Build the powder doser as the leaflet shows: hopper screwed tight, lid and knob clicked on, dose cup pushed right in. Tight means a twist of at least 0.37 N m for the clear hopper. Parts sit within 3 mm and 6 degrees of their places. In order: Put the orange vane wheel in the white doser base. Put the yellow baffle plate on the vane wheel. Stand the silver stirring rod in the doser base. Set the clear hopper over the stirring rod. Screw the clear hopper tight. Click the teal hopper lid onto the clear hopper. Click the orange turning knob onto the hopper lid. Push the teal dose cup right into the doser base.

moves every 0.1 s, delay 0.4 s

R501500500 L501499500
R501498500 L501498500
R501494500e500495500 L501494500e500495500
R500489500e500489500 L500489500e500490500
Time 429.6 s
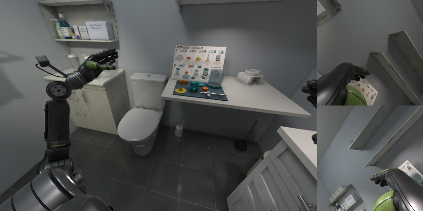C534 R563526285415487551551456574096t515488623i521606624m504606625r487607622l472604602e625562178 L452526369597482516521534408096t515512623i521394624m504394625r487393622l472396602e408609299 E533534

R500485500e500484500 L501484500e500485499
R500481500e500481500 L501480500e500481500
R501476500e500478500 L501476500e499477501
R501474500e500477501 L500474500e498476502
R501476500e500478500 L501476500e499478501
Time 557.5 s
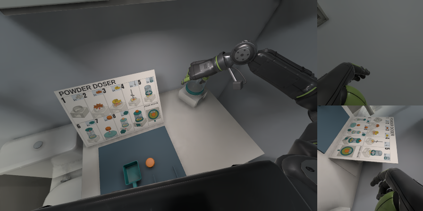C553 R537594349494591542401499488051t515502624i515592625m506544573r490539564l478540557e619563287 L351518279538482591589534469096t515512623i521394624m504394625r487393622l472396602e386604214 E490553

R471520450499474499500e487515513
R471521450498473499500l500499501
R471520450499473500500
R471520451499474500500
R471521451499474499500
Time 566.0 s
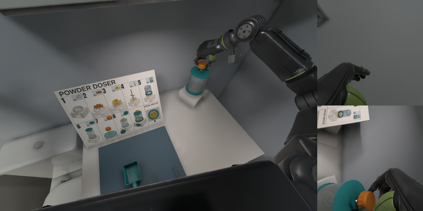C553 R553583375515592536406501535020t517522624i515569625m506545563r490543556l478541551e612561296 L351518279538482591589534469096t515512623i521394624m504394625r487393622l472396602e386604214 E490553

R502505498
R501505499
R500505499
R500504499
R501503499
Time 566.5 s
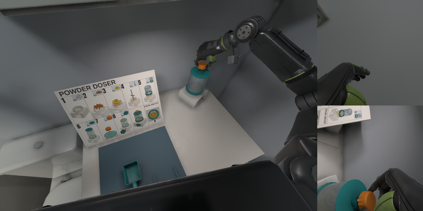C553 R553584375516592535407503535020t516522624i515569625m506545563r490543556l478541551e613561296 L351518279538482591589534469096t515512623i521394624m504394625r487393622l472396602e386604214 E490553

R501502499
R501499499
Rt501534488i506465486
hold
hold
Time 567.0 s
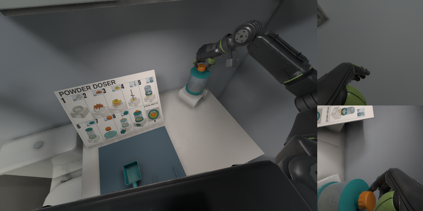C553 R553587375516592535406503535020t516522624i515569625m506545563r490543556l478541551e613562295 L351518279538482591589534469096t515512623i521394624m504394625r487393622l472396602e386604214 E490553

hold
hold
Rt504529491i504470489
R500499499t502512498i501487497
Rt501499500i499501500
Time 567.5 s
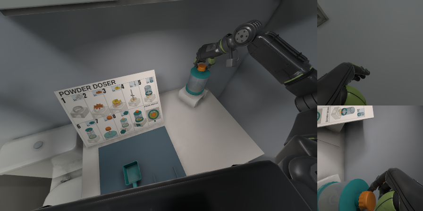C553 R553587375516592535406503535020t513523624i516569625m506545563r490543556l478542551e613562295 L351518279538482591589534469096t515512623i521394624m504394625r487393622l472396602e386604214 E490553

R501499499499500500500t501497500i496503500
R501496500498500501500t501496500i499505500
R501492500497500502500t501494500i498507500m500499504r500498504l500499503
R501488500495500503500t502496500m500498507
R503487500494500503500i499502499m500499508r500498507l501498506
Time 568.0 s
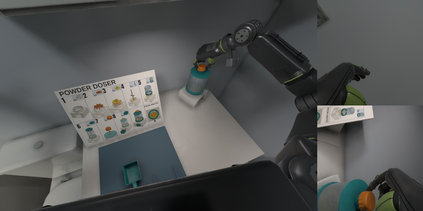C553 R553587375516592535406503535022t512521624i518570626m506545563r490543556l478542551e613562295 L351518279538482591589534469096t515512623i521394624m504394625r487393622l472396602e386604214 E490553

R507489498493500504500t501500500m500500506l500499504
R513493497493500504500i500499500m500500505r500500504l500500502
R516497496493500504500r500500502l500500502
R516499496494501503500t500501500r500500502l501499503
R513499497495501503500r500500502
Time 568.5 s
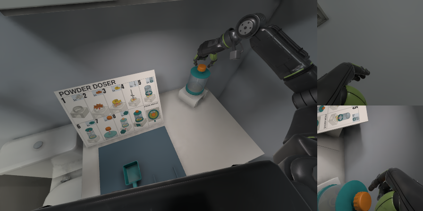C553 R553583375513595528406502535030t514515624i515578626m506543569r490541560l478540554e611560298 L351518279538482591589534469096t515512623i521394624m504394625r487393622l472396602e386604214 E490553

R510500498496500502500
R507501498497500501500
R504503498498500501500
R502505498
R502507499
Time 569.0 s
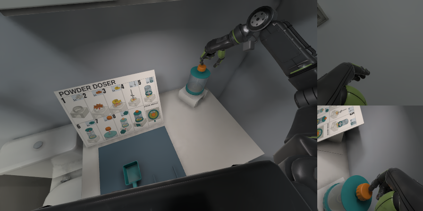C553 R560581373506598516406500535029t515516624i515577626m506543574r490541565l479539559e611560297 L351518279538482591589534469096t515512623i521394624m504394625r487393622l472396602e386604214 E490553

R502510499i500501500
R502512499i500501500
R502514499
R502516500
R503518501
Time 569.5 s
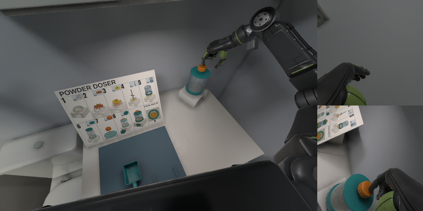C553 R562582373504599514406499535029t515516624i515577625m506543574r490541566l479539560e612560297 L351518279538482591589534469096t515512623i521394624m504394625r487393622l472396602e386604214 E490553

R503519501
Ri502500502
hold
hold
Ri503500501
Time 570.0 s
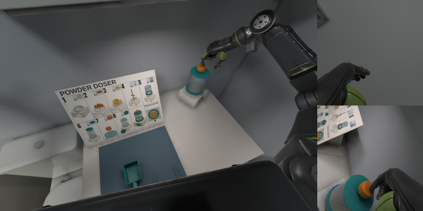C553 R561583374502599516407496535029t515516624i514577624m506543574r490541566l479539560e613561297 L351519279538482591589534469096t515512623i521394624m504394625r487393622l472396602e386604215 E490553

Rt500495500i503506501
R503513501i503507501
R502508500i503508501
R501502500i503508501
R499497500
R492495495500498497500i502507500
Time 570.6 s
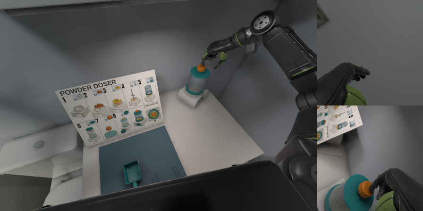C553 R562583374501599516407495536032t515514624i514578625m506543574r490541566l479539560e613561297 L351518279538482591589534469096t515512623i521394624m504394625r487393622l472396602e386604215 E490553

R484494489503497498500
R475499482505495499500i498498499
R467507475507493500500i497496500
R459513470508491500500i498496500e507503491
R454516467509489500500
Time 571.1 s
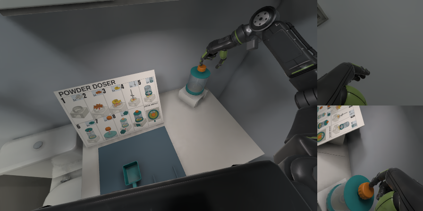C553 R560582371505599514406499534039t515511624i518587626m506543574r490541566l479539560e612560296 L351518279538483591589533469096t515512623i521394624m504394625r487393622l472396602e386604213 E490553

R453517466509489500500
R452518465509489501500
R452518465510489501500
R453517466510490501500
R453517466510490500500
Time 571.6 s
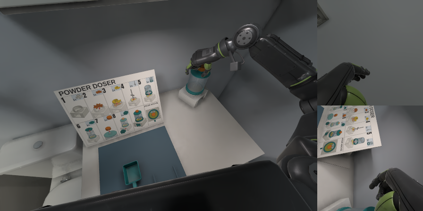C553 R539587358502596529402497519037t515511624i515583626m506543574r490541566l479539560e615562293 L351518279538482591589534469096t515512623i521394624m504394625r487393622l472396602e386604214 E490553

R454517467509490500500
R456517469509490500500
R460515472508491501500
R468512476507492501500
R475509480506494500500
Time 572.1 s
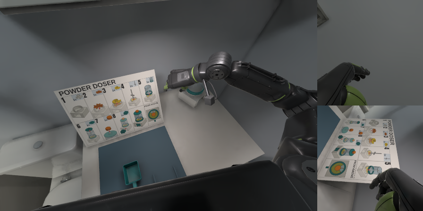C553 R513596340495589546400495499037t515511624i515583626m506543574r490541566l479539560e610569296 L351518279538482591589534469096t515512623i521394624m504394625r487393622l472396602e386603214 E490553

R481507485504495500500
R485505488503496500500
R493503493
hold
R501499500500500501500
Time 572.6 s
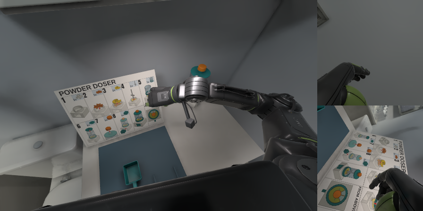C553 R494603327487582556401496484037t515511624i515583626m506543574r490541566l479539560e599579303 L351518279538482591589533469096t515512623i521394624m504394625r487393622l472396602e386603214 E490553

hold
hold
hold
hold
hold
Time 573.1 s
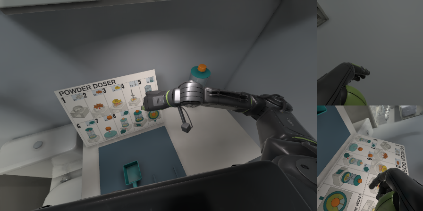C553 R491604325485581557402496481037t515511624i515583626m506543574r490541566l479539560e595582305 L351518279538482591589533469096t515512623i521394624m504394625r487393622l472396602e386603214 E490553

R502500500
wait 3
B497500500
B489500500
R501498498 B477501500
B464501500
B454501500
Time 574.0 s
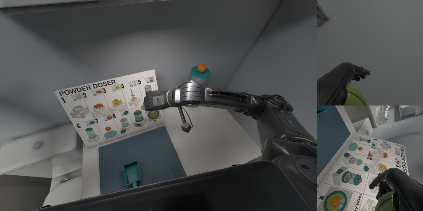C553 R491605325485581557402496481037t515511624i515583626m506543574r490541566l479539560e595582304 L351518279538482591589533469096t515512623i521394624m504394625r487393622l472396602e386604214 E490553

B446502500
B441502500
B439502500
B440502500
B443502500
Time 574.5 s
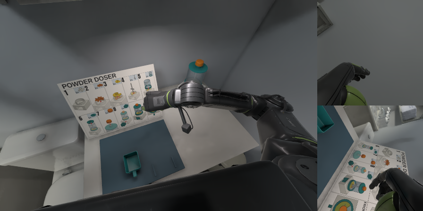C554 R491604324485581557402496481037t515511624i515583626m506543574r490541566l479539560e596582303 L351518278539482591589533469096t515512623i521394624m504394625r487393622l472396602e387604212 E490553

B449501500
B456501501
B465501500
B476501500
B489501500
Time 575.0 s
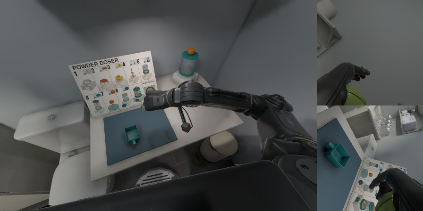C553 R491604326485581557402496481037t515511624i515583626m506543574r490541566l479539560e595582305 L351518279538482591589534469096t515512623i521394624m504394625r487393622l472396602e386604215 E490553

hold
hold
hold
hold
hold
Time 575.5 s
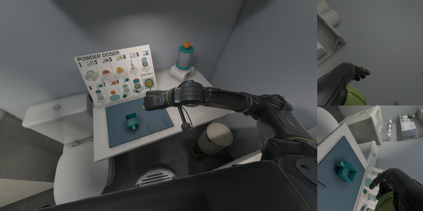C553 R491604326485581557402496481037t515511624i515583626m506543574r490541566l479539560e595582307 L351518279538482591589534469096t515512623i521394624m504394625r487393622l472396602e386604216 E490553

hold
hold
hold
hold
R493503494502498500500
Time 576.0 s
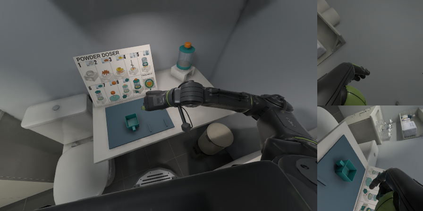C553 R491604325485581557402496481037t515511624i515583626m506543574r490541566l479539560e595582304 L351518279538482591589534469096t515512623i521394624m504394625r487393622l472396602e386604214 E490553

R485507487504496500500
R477511480505495500500
R472513477506494500500
R469515475507493500500
R469516475507492500500
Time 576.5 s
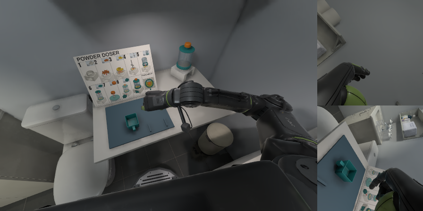C553 R490605325485580558402496480037t515511624i515583626m506543574r490541566l479539560e594583305 L351518279538482591589533469096t515512623i521394624m504394625r487393622l472396602e386604214 E490553

R474516479506493501500
R480516484504495501500
R489516492
R496514498501499500500
R500509500
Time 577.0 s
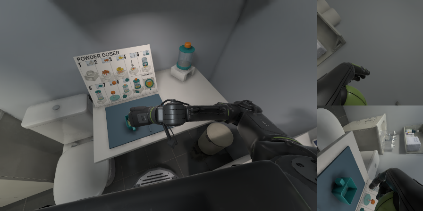C553 R474612313478574564405499468037t515511624i515583626m506543574r490541566l479539560e579594307 L351518279538482591589533469096t515512623i521394624m504394625r487393622l472396602e386604214 E490553

hold
hold
hold
R501507500t501505501i500496500
R500516500
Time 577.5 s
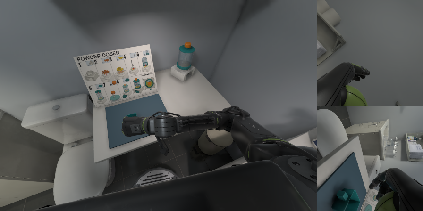C553 R468620309475571566407500464037t515511624i515583626m506543574r490541566l479539560e574600304 L351518279538482591589534469096t515512623i521394624m504394625r487393622l472396602e386603214 E490553

R499524499t500504500i500496499
R498526499t500503500i500495500
R498524500500501500500t500503500i500495500
R499520501t500504500i500496500
R499515502t500504500i500495500
R499511503t500504500i500495500
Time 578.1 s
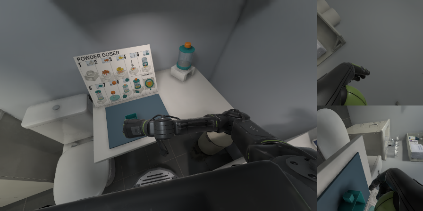C553 R468626310475571566407500464031t515516625i515579625m506543574r490541566l479539560e575602302 L351518279538482591589533469096t515512623i521394624m504394625r487393622l472396602e386603214 E490553

R500507504t500504500i500495500
R500506503t500505500i500495500
Rt500505500i500495500
Rt500505500i500495500
R501499500t500505500i500495500
